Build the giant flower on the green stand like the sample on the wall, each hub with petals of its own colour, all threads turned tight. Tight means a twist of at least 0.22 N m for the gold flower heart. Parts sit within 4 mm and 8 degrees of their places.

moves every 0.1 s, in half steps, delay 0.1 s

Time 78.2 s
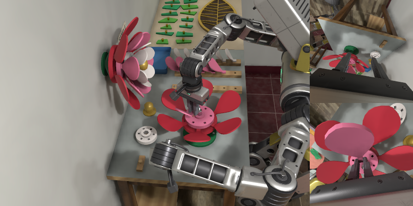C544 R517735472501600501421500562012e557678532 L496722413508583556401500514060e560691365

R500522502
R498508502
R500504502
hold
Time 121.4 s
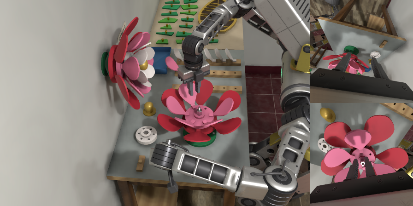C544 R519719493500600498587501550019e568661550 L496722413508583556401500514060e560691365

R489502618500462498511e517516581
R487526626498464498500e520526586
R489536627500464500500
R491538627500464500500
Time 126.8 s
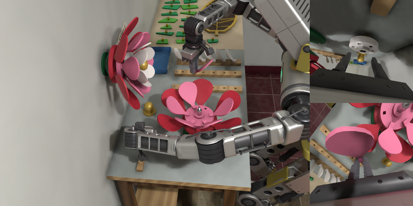C544 R522724523498600501459500409012e570676575 L467759479510564576401499514060e525705409

R516474416500402500500e472492449
R517476414498402500500
R517480414498402498500
R516488417500404498500e472504441
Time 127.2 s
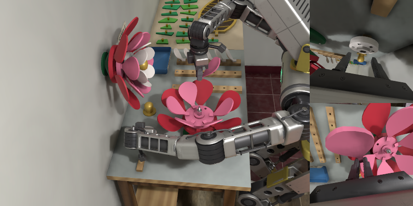C544 R526718504498600499530500405012e564676564 L467759479510565576401500514060e525705409

R514508425500414500500e476506448
R514530437500430500500
R508564463500458500500
R503586486500484500500
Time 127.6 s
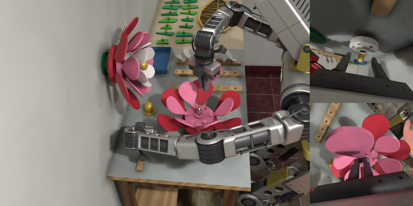C544 R529722489500600500578500437012e559680555 L467759479510565576401499514060e525705409

R500580500498496500500
R500556502e496522507
R500532500
R500514500
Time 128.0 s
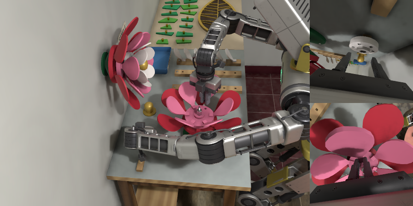C544 R529737489500600499580500440012e558686556 L467759479510565576401500514060e525705409

hold
R500502502
hold
R500500500
hold
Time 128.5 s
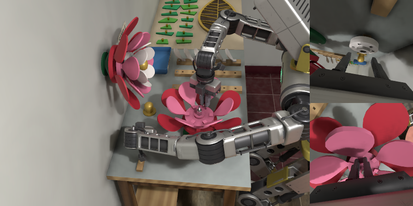C544 R529738489500600499580500440012e558686556 L467759479510565576401499514060e525705409

hold
R500502500
R500506500500502502500
R500512502
R500512502
R500512500
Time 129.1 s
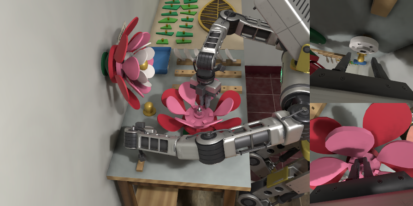C544 R529740489499600499579500439012e558687557 L467759479510565576401500514060e525705409

R500512500500500502500
R500512500
R500512500
R500512500
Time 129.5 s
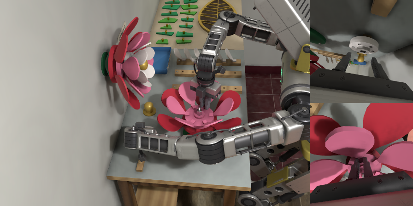C544 R529742489498600498579501439012e557689557 L467759479510565576401500514060e525705409

R500512500
R500508500
hold
hold
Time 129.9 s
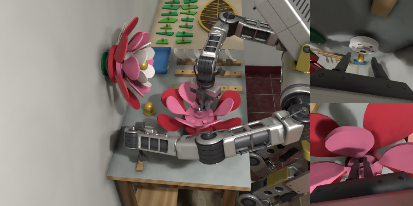C544 R529744489498600499579501439012e557690557 L467759479510565576401500514060e525705409

R500500500 L499510506
L498520510
L500524510
L501520506
L501512504
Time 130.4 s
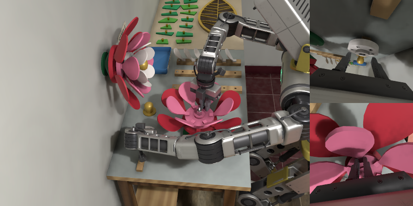C544 R529744489498600498579501439012e557690557 L467763481510565576401500514060e524707411

R500500500500500500510 L500506502500500500474
R500500500500500500507
hold
hold
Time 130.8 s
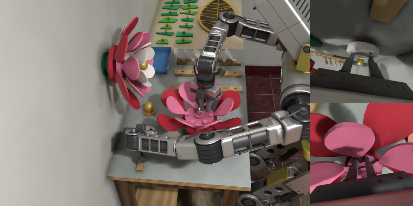C544 R529744489498600498579501439019e557690557 L467764481511565576401500514041e524708412

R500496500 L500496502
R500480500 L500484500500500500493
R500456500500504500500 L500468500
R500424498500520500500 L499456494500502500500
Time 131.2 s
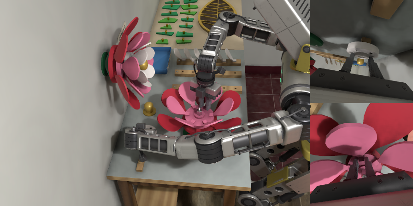C544 R529740489498600498579501438019e558688557 L467761481510565576401500514041e524706411

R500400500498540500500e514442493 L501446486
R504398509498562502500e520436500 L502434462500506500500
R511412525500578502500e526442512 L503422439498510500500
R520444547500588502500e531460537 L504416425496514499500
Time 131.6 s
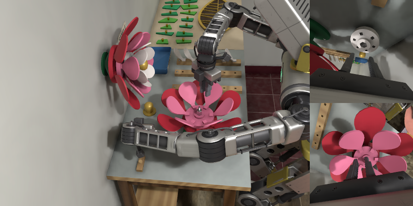C544 R530719491496600499546500411019e562675558 L467747473514565575402500518034e526699406

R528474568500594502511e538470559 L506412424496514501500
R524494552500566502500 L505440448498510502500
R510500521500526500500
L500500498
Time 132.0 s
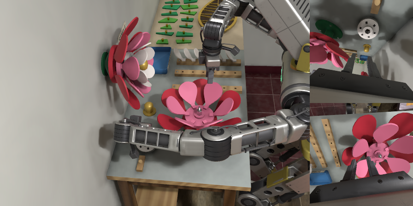C544 R534716501494600500502500400030e567671566 L468734463518567572403499525034e527693403

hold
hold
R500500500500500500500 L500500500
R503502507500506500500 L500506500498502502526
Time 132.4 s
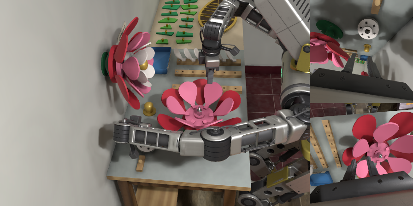C544 R534716501495600500502500400030e567671566 L468734463519566572403500525034e527693403

R510508521500520500500 L500516500494510507500
R519516543500542502500 L500530502491520514500
R529524572500570502500 L497548503485534523500
R539530592502588502500e558496574 L495558505483544533500
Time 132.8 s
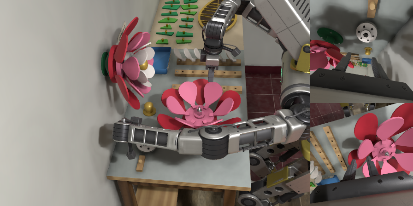C544 R538719510494600502471500404030e572672575 L468741463521573564408492539060e526695408

R544536601502598502500e567498576 L495562505488546538500
R547536602502602500500e572506573 L495560505492544537500
R547536602502602500500e573512567 L496556507496534528500
R547536602504602499500e576518564 L497550512500522518500
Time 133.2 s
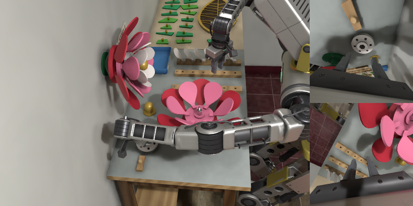C544 R547727532496600506414500448030e587673591 L467753464520583552429475566060e524698413

R547536602504602499500e580524558 L501538515500510510500
R549536603504602499500e583530553 L505528515
R549536603504602499500e584536547 L504516511500500500500
R548536600504602499500e587542541 L503512507
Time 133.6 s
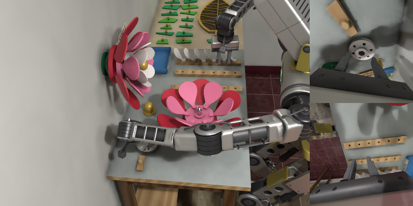C544 R558735555502600509402500522030e606680603 L467760467519584551434472570060e524701414

R548536600505602497500e587544533
R548536600503602497500
R548536600503602497500 L500500500
R548538598503600497500
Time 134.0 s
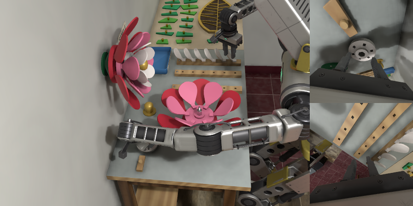C544 R568743576510599506444501583030e625691609 L468761467519583552434472569060e524701414

R547538594503598497500
R541546585501588496500
R533560564501568496500
R522566542503544497500
